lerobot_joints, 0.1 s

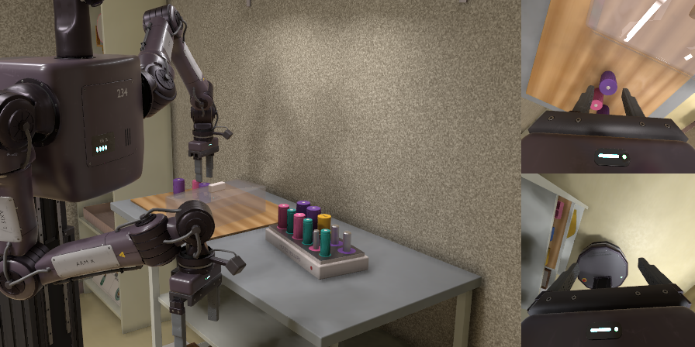R joints -7 -7 -14 117 -22 -113 34, 376 -92 39, 0 0 -100, 0 -100 0, 110. L joints 34 132 -114 89 -19 34 60, -57 694 96, 0 0 -100, -5 -100 0, 51. Torso joints 730. Base. Camera 917 -984 605, -40 88 -25, 91 42 0
{"right_j1.pos": -7.5, "right_j2.pos": -7.0, "right_j3.pos": -14.2, "right_j4.pos": 117.1, "right_j5.pos": -22.2, "right_j6.pos": -113.1, "right_j7.pos": 33.9, "right_grip.pos": 100, "left_j1.pos": 34.4, "left_j2.pos": 131.7, "left_j3.pos": -114.1, "left_j4.pos": 88.8, "left_j5.pos": -18.8, "left_j6.pos": 34.3, "left_j7.pos": 59.8, "left_grip.pos": 47, "t1.pos": 730.4, "forward.pos": 0.0, "left.pos": 0.0, "turn_left.pos": 0.0}

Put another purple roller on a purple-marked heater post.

{"right_j1.pos": -7.4, "right_j2.pos": -7.0, "right_j3.pos": -14.3, "right_j4.pos": 117.1, "right_j5.pos": -22.2, "right_j6.pos": -113.1, "right_j7.pos": 34.0, "right_grip.pos": 100, "left_j1.pos": 35.8, "left_j2.pos": 129.9, "left_j3.pos": -115.7, "left_j4.pos": 87.8, "left_j5.pos": -18.2, "left_j6.pos": 33.3, "left_j7.pos": 60.1, "left_grip.pos": 47, "t1.pos": 730.4, "forward.pos": 0.0, "left.pos": 0.0, "turn_left.pos": 0.0}
